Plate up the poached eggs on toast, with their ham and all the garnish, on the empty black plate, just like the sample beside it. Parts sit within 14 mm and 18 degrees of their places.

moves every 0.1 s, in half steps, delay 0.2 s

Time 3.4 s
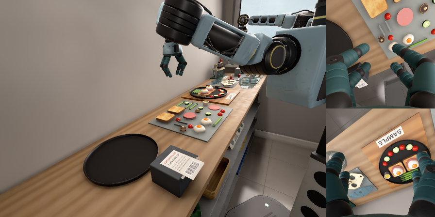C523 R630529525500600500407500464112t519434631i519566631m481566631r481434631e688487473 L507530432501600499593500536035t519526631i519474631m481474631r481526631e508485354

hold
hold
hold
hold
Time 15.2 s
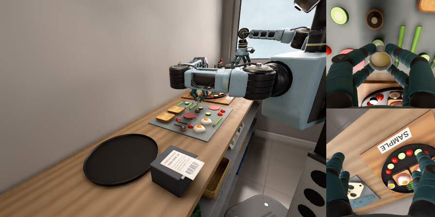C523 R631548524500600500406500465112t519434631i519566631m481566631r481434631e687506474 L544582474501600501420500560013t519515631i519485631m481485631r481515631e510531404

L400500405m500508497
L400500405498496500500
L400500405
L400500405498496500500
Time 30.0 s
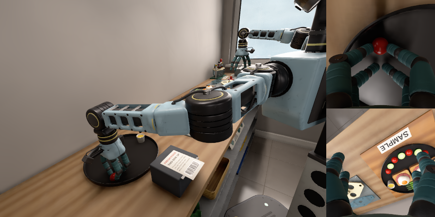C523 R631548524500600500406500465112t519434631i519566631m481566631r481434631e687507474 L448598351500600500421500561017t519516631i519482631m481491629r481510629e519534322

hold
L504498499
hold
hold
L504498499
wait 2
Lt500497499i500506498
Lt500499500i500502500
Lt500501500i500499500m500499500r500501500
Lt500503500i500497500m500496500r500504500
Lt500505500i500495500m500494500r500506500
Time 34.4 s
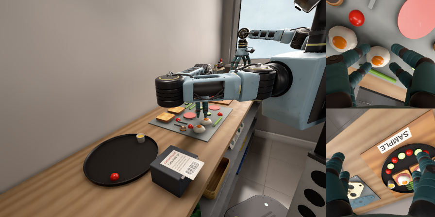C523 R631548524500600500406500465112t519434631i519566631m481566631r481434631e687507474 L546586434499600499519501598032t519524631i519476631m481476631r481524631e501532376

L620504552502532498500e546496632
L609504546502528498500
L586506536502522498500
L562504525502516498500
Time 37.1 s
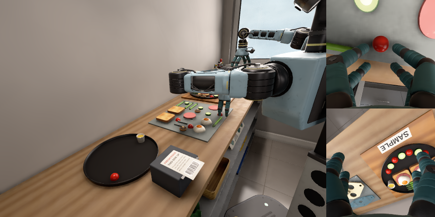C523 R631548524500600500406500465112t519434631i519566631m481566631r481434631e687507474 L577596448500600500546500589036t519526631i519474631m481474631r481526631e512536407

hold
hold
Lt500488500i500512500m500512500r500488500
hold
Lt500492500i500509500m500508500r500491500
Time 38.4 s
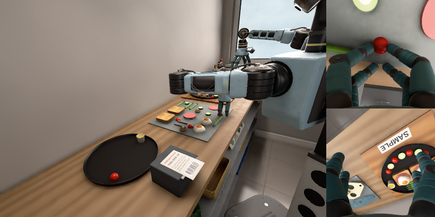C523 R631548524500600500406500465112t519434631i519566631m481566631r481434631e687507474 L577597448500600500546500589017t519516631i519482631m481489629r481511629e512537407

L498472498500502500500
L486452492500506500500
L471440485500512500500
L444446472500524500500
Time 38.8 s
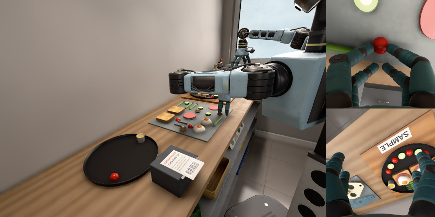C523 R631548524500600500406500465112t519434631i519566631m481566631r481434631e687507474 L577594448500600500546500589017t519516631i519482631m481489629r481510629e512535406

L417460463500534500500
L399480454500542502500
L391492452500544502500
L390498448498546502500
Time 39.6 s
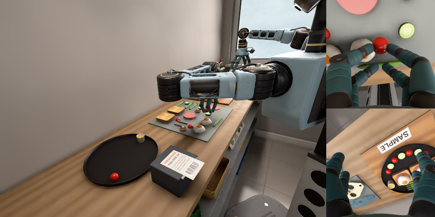C523 R631548524500600500406500465112t519434631i519566631m481566631r481434631e687507474 L545585434500600501580499560017t519516631i519482631m481489629r481510629e500533372

L396500439500546502500
L398498438500546502500
L398498436500546502500
L402498434498546502500
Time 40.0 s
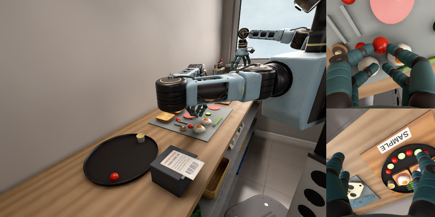C523 R631548524500600500406500465112t519434631i519566631m481566631r481434631e687507474 L529585426501600501592499539017t519516631i519482631m481489629r481510629e502532351

L403500431498546502500e533502420
Re496496499 L405500429498546502500e535504428
L405500429500546500500e534504436
L406498427500546500500e536500444
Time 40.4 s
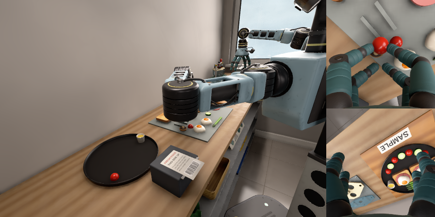C523 R631548524500600500406500465112t519434631i519566631m481566631r481434631e687507474 L512585415500600501599500514017t519516631i519482631m481489629r481510629e508532336

L409500422500546502500e533500451
L411498421498546502500e530502457
L411498420498546502500e528502464
L413498417498548502500e525502471
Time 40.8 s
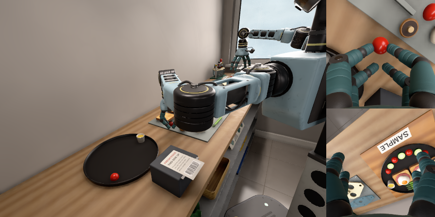C523 R631548524500600500406500465112t519434631i519566631m481566631r481434631e687506474 L496585403501600501599499487017t519516631i519482631m481489629r481510629e515532327

L415502417498546502500e521500473
L420512422498544502500e515500481
L427526429498540502500e510498488
L447544447498530502500e505500493
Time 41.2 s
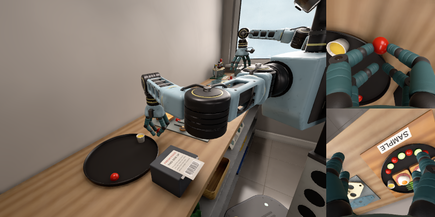C523 R631548524500600500406500465112t519434631i519566631m481566631r481434631e687506474 L480585389501600501592500460017t519516631i519482631m481489629r481510629e519533322

L465554466500520502500e500500498
L484554483e494502503
L495542493e496502503
L502526498e494502503
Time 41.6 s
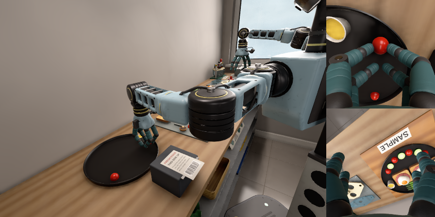C523 R631548524500600500406500465112t519434631i519566631m481566631r481434631e687506474 L471593380501600501584500446017t519516631i519482631m481489629r481510629e520533321

Le496500503
hold
hold
hold
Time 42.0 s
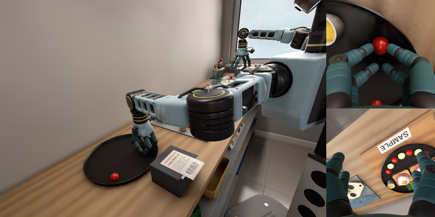C523 R631548524500600500406500465112t519434631i519566631m481566631r481434631e687506474 L470598380500600501583500445017t519516631i519482631m481489629r481510629e519533321

hold
hold
hold
L504496501
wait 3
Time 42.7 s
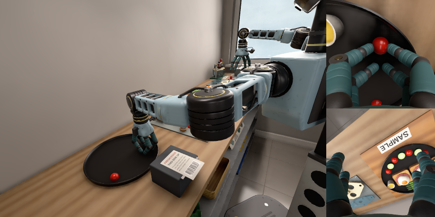C523 R631548524500600500406500465112t519434631i519566631m481566631r481434631e687506474 L471597380500600501583500445017t519516631i519482631m481489629r481510629e519533321

Lt500497500i500506498
Lt500499500i500502499
Lt500501500i500499500m500499500r500501500
Lt500503499i500496500m500496500r500504500
Lt500505499i500495500m500494500r500506500
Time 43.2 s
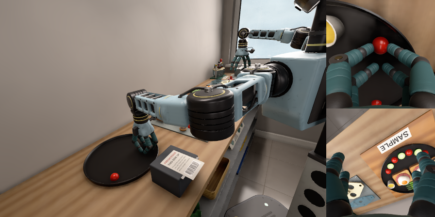C523 R631548524500600500406500465112t519434631i519566631m481566631r481434631e687506474 L471597380500600501584500445018t519517631i519482631m481489629r481510629e519533321

Lt500506500i500495500m500490501r500510501
Lm500491502r500510502
Lm500493502
L502496498
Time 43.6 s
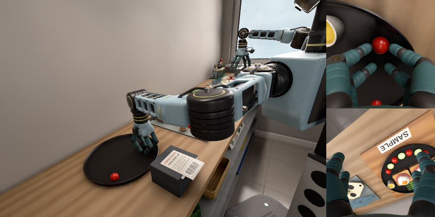C523 R631548524500600500406500465112t519434631i519566631m481566631r481434631e687506474 L471597380500600501584500445029t519522630i519477631m481482629r481517630e519533321

L502486500m500497501
L504470501r500502500
L518450509500494500500
L534436520500486500500e501500496
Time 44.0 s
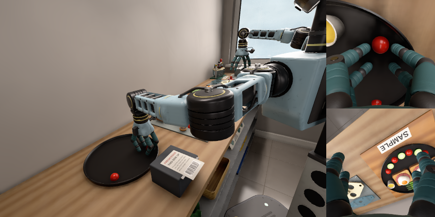C523 R631548524500600500406500465112t519434631i519566631m481566631r481434631e687506474 L471596380500600501584500445031t519524631i519476631m481477631r481523631e520533321

L563444541500474500500e500504500
L587462559500464500500e495504505
L606482571498458498500e488502512
L613492578500454498500e479500520
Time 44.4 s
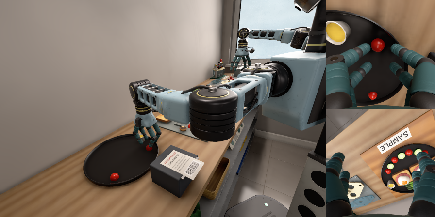C523 R631548524500600500406500465112t519434631i519566631m481566631r481434631e687506474 L477587385500600501588501453031t519524631i519476631m481476631r481524631e520533321

L615498577500452498500e473500530
L613502576500452498500
L607504571500456498500
L598506566502460498500
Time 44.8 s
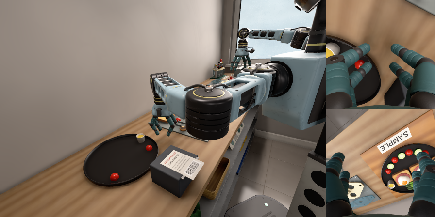C523 R631548524500600500406500465112t519434631i519566631m481566631r481434631e687506474 L496586397500600500598500478031t519524631i519476631m481476631r481524631e516533325

L579506552502468500500
L556504536502478500500
L532502518502488498500
L516500507
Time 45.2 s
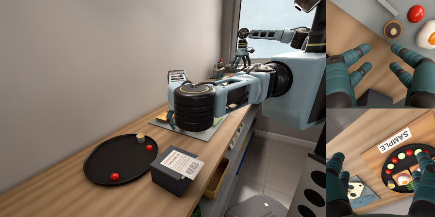C523 R631548524500600500406500465112t519434631i519566631m481566631r481434631e687506474 L511587408500600499600500500031t519524631i519476631m481476631r481524631e511532332

hold
L502500500500500500500
hold
hold
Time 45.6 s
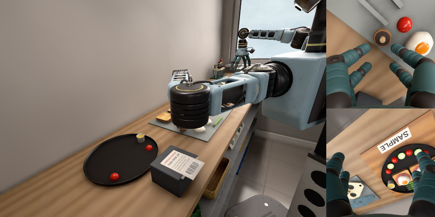C523 R631548524500600500406500465112t519434631i519566631m481566631r481434631e687506474 L514587409501600500600499504031t519524631i519476631m481476631r481524631e510532333

L504504499t500508500i500493500m500492500r500507500
L504508501
L507514503
L507518503500500502500i500497500
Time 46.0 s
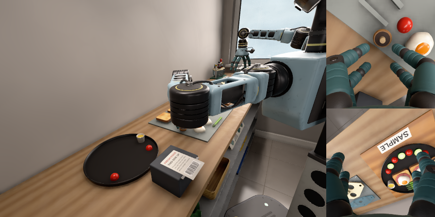C523 R631548524500600500406500465112t519434631i519566631m481566631r481434631e687506474 L514588410500600500600500504041t519529631i519472631m481471631r481528631e510532333

L507526503
L504532501
L502536500
L502534498
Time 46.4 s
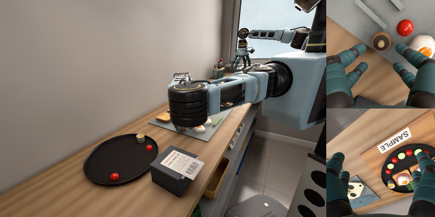C523 R631548524500600500406500465112t519434631i519566631m481566631r481434631e687506474 L514593410500600500600500504046t519531631i519469631m481469631r481531631e510532334

L502522498
hold
L502502500
hold
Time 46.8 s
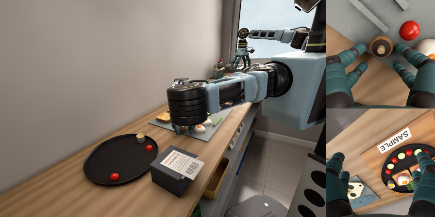C523 R631548524500600500406500465112t519434631i519566631m481566631r481434631e687506474 L514597410500600500600500504046t519531631i519469631m481469631r481531631e509532335

hold
hold
Li500499500
Lr500501500
L502500500
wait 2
Lt500490500i500510500m500510500r500490500
Lt500497500i500506499m500506499r500495499
Lt500496500i500508499m500508499r500492499
Lt500496499i500508498m500508498r500492498
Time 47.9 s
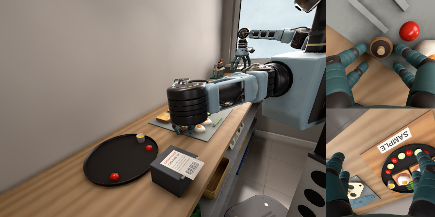C523 R631548524500600500406500465112t519434631i519566631m481566631r481434631e687506474 L514597410500600500600500504036t519526631i519473631m481474631r481526631e509532335

Lr500494499
Lt500495499r500496499
Li500506499r500497500
hold
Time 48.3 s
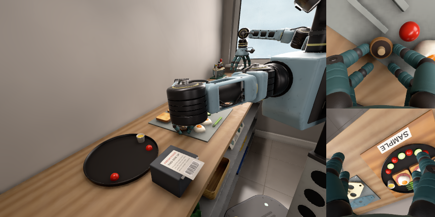C523 R631548524500600500406500465112t519434631i519566631m481566631r481434631e687506474 L514597410500600500600500504033t519525630i519476630m481481629r481519629e509532335

Lm500501500
hold
L502498498
L502486498
L499472496500496500500
L490452490500488500500e506504489
L478440482500476500500e511504482
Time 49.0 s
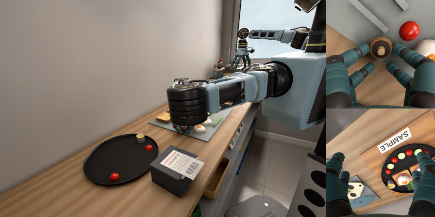C523 R631548524500600500406500465112t519434631i519566631m481566631r481434631e687506474 L514595410500600500600500504032t519525630i519476631m481482629r481518629e510532334

L466446472500466500500e515506475
L457462468500458500500e519504472
L452480462500454500500
L450492463500452500500
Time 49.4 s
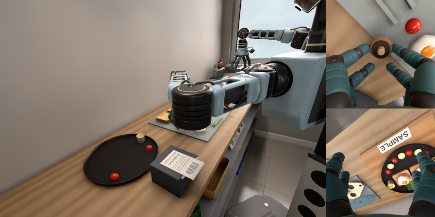C523 R631548524500600500406500465112t519434631i519566631m481566631r481434631e687506474 L509586407500600500598500522032t519525630i519476631m481482629r481518629e512532330

L450496461500452500500
L452498462498452502500
L452498462498452502500
L452498462498452502500
